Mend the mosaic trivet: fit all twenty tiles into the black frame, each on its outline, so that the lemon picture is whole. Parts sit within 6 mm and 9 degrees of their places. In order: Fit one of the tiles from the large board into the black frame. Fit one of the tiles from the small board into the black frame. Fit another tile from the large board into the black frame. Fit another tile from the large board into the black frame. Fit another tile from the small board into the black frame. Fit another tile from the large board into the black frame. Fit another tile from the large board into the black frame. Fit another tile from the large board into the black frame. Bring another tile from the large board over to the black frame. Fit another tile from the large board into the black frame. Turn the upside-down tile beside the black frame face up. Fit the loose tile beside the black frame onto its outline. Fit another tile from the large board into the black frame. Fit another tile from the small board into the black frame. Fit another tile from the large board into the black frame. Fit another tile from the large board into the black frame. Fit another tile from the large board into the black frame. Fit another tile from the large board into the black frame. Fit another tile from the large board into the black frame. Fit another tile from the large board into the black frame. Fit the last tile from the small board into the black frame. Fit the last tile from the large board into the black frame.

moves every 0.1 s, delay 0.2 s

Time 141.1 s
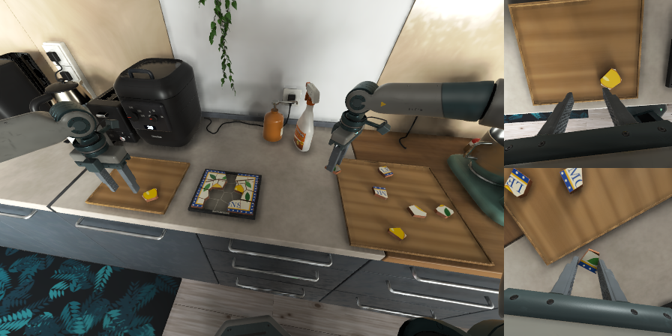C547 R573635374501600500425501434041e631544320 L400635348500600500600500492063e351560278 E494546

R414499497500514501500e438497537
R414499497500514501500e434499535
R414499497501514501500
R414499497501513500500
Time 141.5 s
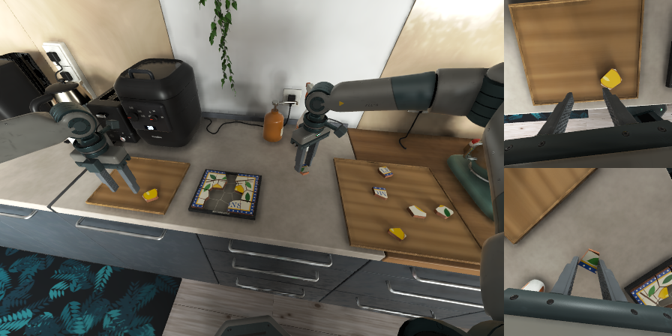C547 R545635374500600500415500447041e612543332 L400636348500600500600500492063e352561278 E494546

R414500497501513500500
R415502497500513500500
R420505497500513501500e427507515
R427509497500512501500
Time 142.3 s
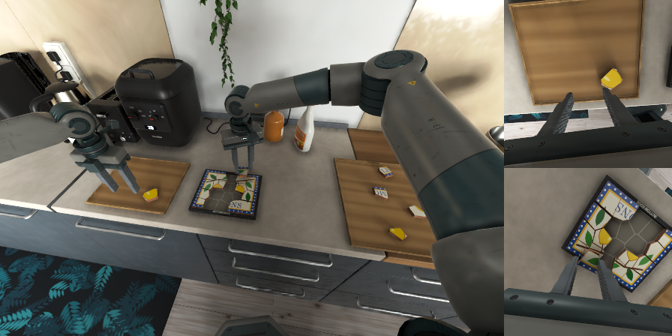C547 R493638373501600499404500473041e568546344 L400636348500600500600500492063e352560278 E494546

R492503499
hold
hold
hold
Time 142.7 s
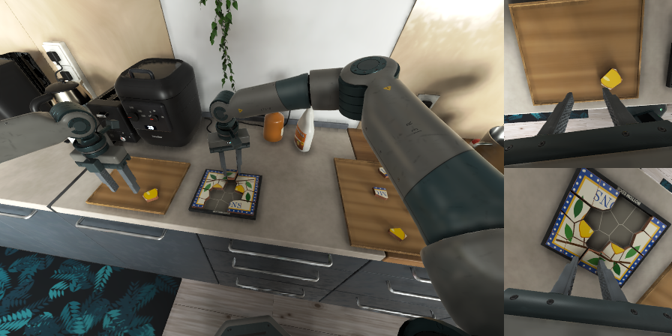C547 R486641372500600500403500477041e563548344 L400636348500600500600500492063e352560278 E494546

hold
hold
R502499499
R503499499
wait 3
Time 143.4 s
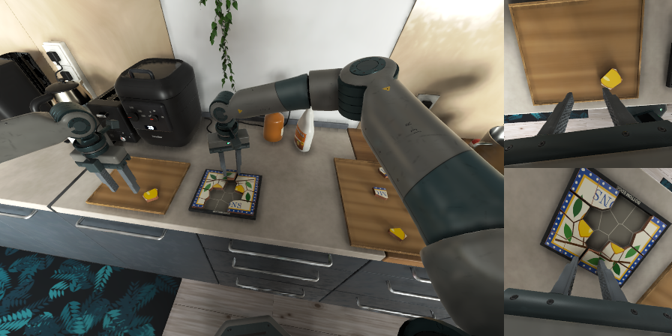C547 R486641372500600500403500477041e563548344 L400636348500600500600500492063e352561278 E494546

hold
R501503500
R502507500500501500500
R502510500
R502510500
R501508500
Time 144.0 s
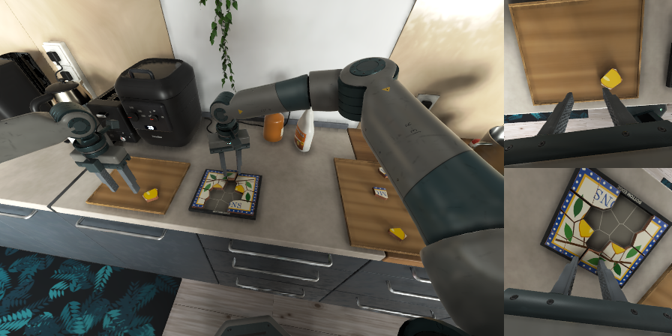C547 R486642373500600500403500477041e563549344 L400636348500600500600500492063e352561278 E494546

R501505501
hold
hold
hold
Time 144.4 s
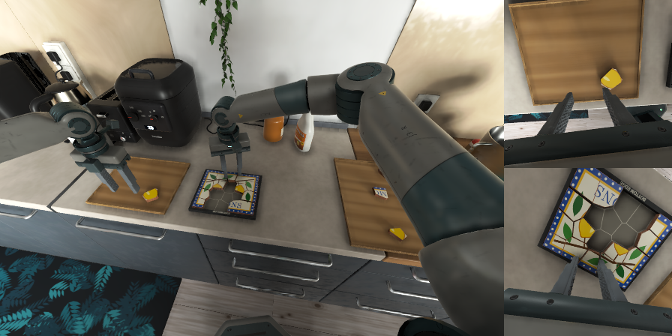C547 R487645373500600500403500478041e563551344 L400636348500600500600500492063e352561278 E494546

R501499499500500500510
R501499499500500500505
R501497499
R503490499500499500500
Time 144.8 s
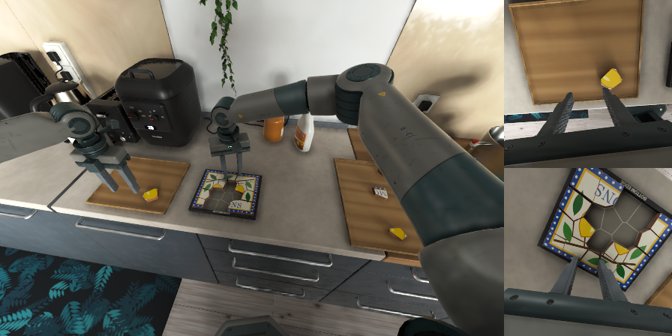C547 R487645373500600500403500478051e563551344 L400636348500600500600500492063e352561278 E494546

R507481499500498500500
R520476500500494500500
R535475500500490500503
R553480501500485500500
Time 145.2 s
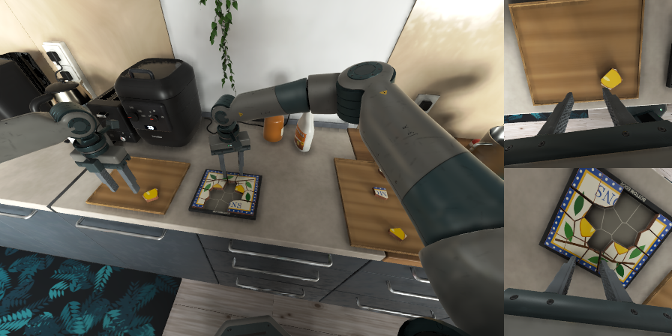C547 R488642373500600500403500476046e565548344 L400636348500600500600500492063e352561278 E494546

R566485501500482500500
R576492502500479500500e566493489
R581496502500477500504
R584498502499476500500
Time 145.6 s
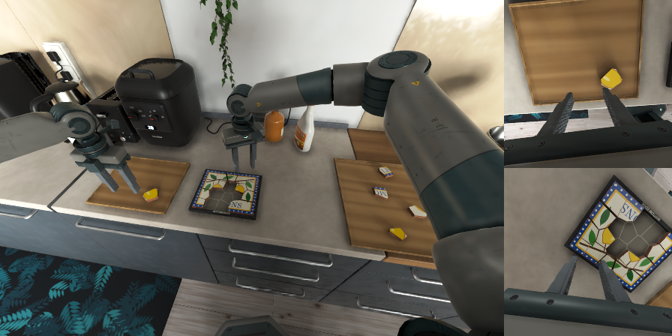C547 R504636374500600501408500460049e584544342 L400636348500600500600500492063e352561278 E494546

R584499501499475500500
R585499502499475500500
R585499502500475500504e562504472
R585499502500475499500e557501470
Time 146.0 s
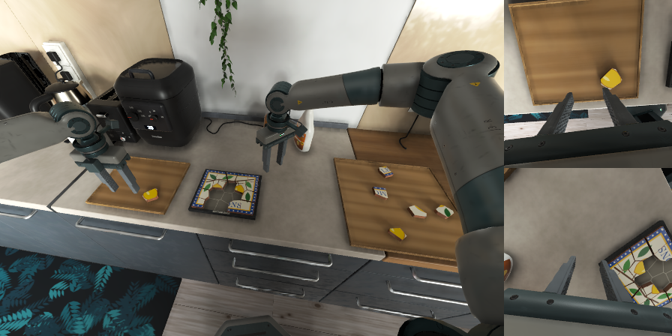C547 R531635375500600500423500437053e607544335 L400635348500600500600500492063e352561278 E494546

R585499501500475499500
R584499502500476499500
R584500502500476500500
R584500502500476500500
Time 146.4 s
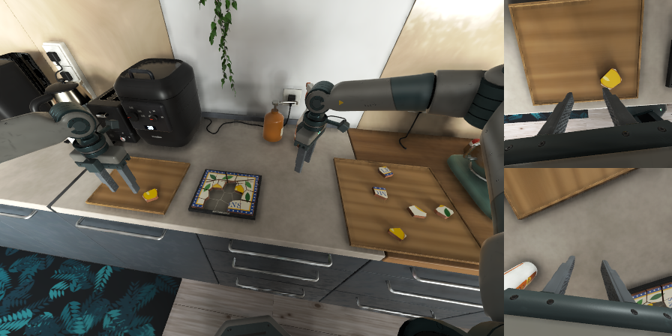C547 R559635376500600500444500417057e626545324 L400636348500600500600500492063e351561278 E494546

R585500502500475500500e539507466
R584499502500475499500e534504467
R584499502500475499500e529504470
R583500502500475499500e526507471
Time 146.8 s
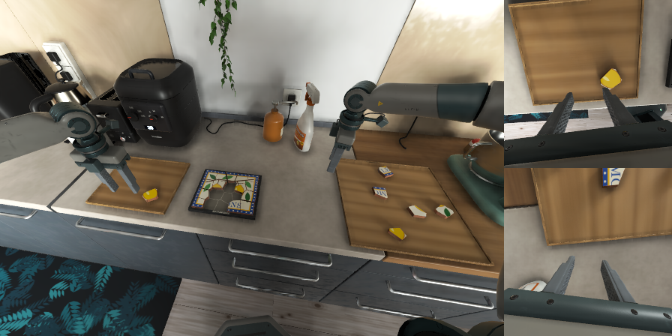C547 R587636377499600500468500405057e641547311 L400635348500600500600500492063e351561278 E494546

R583502502500475499500e522507474
R579506502500477499500
R572508501500479499500
R560511501501482499500
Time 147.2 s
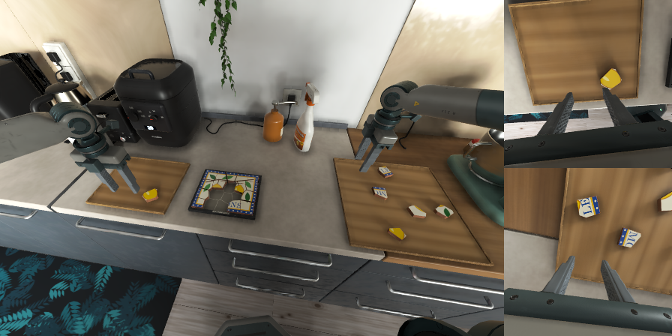C547 R614636378499600500496500400057e650549301 L400636348500600500600500492063e351561278 E494546

R547511500501486499500
R531508500501490499500
R519505500500494500500
hold
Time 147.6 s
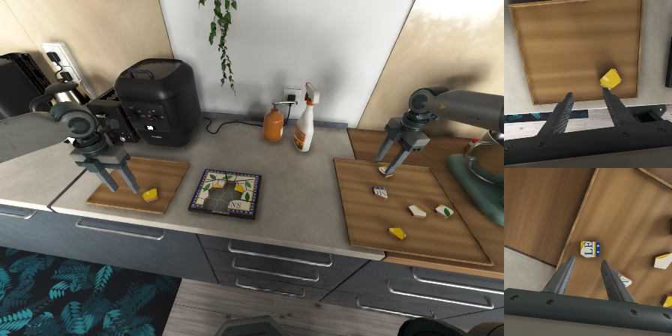C547 R633640379500600500516500401057e652552297 L400635348500600500600500492063e351561278 E494546

hold
hold
hold
hold
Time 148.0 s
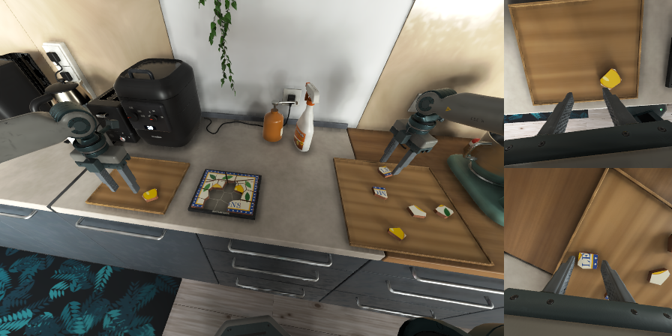C547 R637641379500600500520500402057e653553297 L400635348500600500600500492063e351561278 E494546

hold
R498499498
hold
hold
R499499499
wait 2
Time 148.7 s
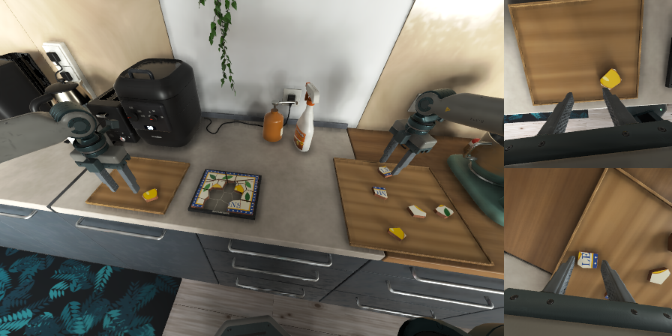C547 R637641379500600500520500402057e653553297 L400635348500600500600500492063e351561278 E494546

R500508499
R500515499
R500517499
R500512499
hold
R499501498500500499460
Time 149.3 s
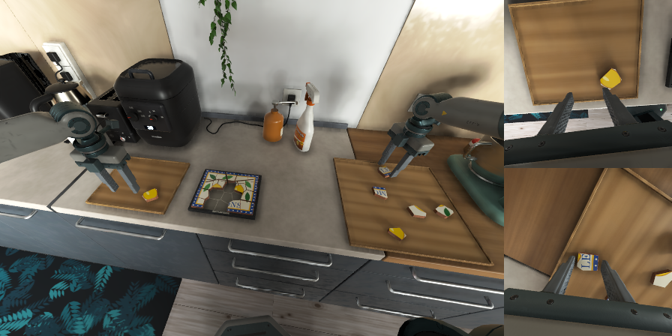C547 R637645379500600500520500402057e652555298 L400635348500600500600500492063e351561278 E494546

R499500499500500499460
R499499499500500500460
R499499499500500500490
R499498499500500500490
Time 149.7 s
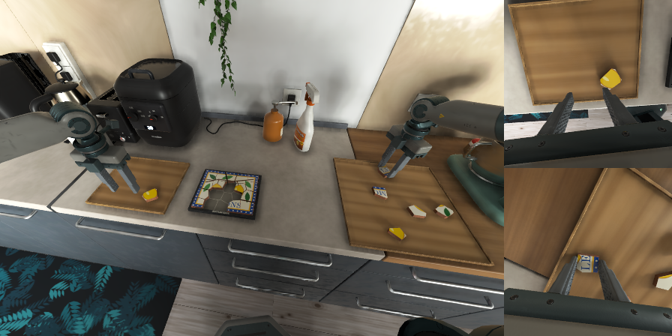C547 R637646379500600500520500402045e652555298 L400635348500600500600500492063e351561278 E494546

R498490498501500500490
R493480497
R481472495500501500500e500487498
R466471491500503500500e498485502
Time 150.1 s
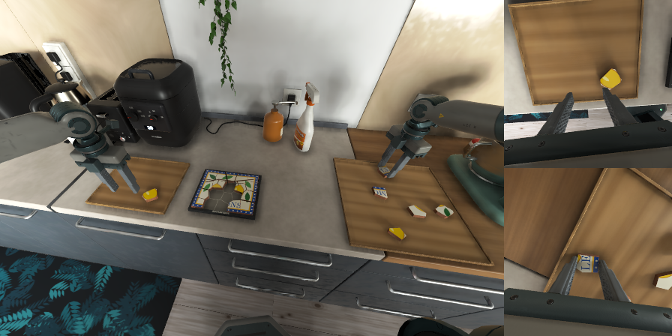C547 R636645379500600500520500402045e653554297 L400635348500600500600500492063e351561278 E494546

R448476488499504500500
R434483485500505500500
R424490482500505500500
R418495480500506500500
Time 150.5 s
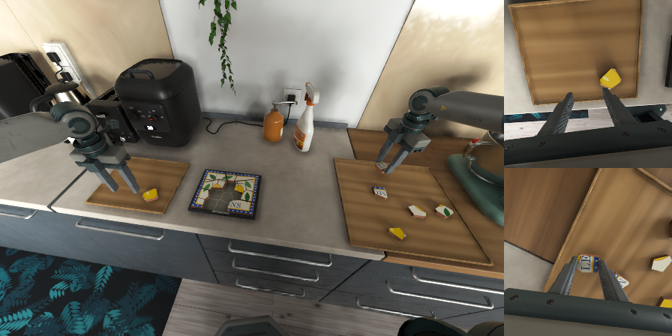C547 R625637377500600500517500401045e652550298 L400635348500600500600500492063e351561278 E494546

R415497480499506501500e478493528
R415499480499507501500e474491531
R415499480499507501500
R415499480500507501500
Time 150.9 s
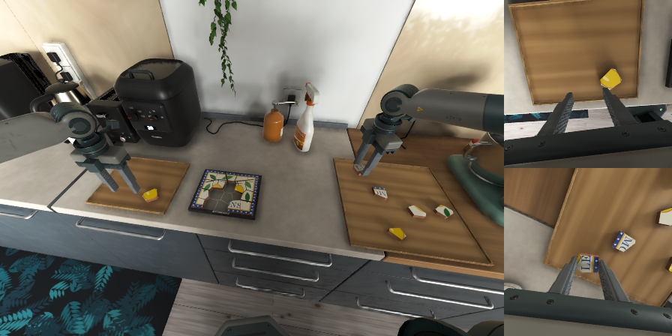C547 R598636371501600500510500401045e646548305 L400636348500600500600500492063e351561278 E494546

R415498479500506501500
R415499479500506501500e454495541
R415499479500506501500e448495542
R415500480500507501500e445495541
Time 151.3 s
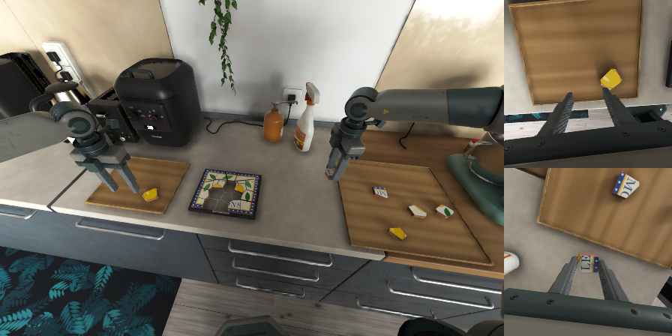C547 R570635364501600500502500400045e635546317 L400635348500600500600500492063e351560278 E494546

R415500480500507501500e439497540
R415499480500507501500
R415499479500506501500
R416498479500506501500
